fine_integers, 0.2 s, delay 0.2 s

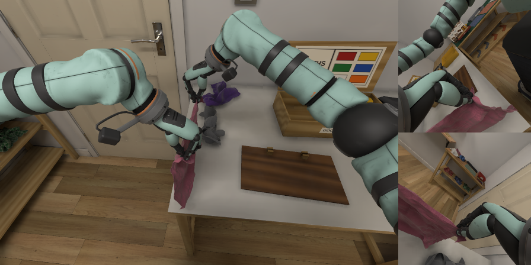R 586 58 246, 0 0 -100, 23 97 0, 0, tips 12 34 105, 18 42 106, 2 40 105. L 392 60 244, 0 0 -100, -4 100 0, 0, tips 11 -33 105, 18 -40 105, 4 -41 106. Base. Head 5 38. Camera 160 8 564, 68 7 -73, 9 -100 -1
58598,5804,24646,-3627,-31199,-1,0,1221,3436,10482,1818,4207,10551,182,4006,10456,39193,5978,24407,-576,31368,-66,0,1139,-3324,10538,1819,-3956,10467,418,-4058,10574,0,0,0,875,6641

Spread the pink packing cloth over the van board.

58503,7269,23264,-3618,-31207,-6,0,1642,6285,9003,1515,2122,9455,379,3345,10090,39077,7334,23139,-576,31381,23,0,1634,-6439,9026,1504,-2228,9517,414,-2957,9964,-4,10,-2,878,6638
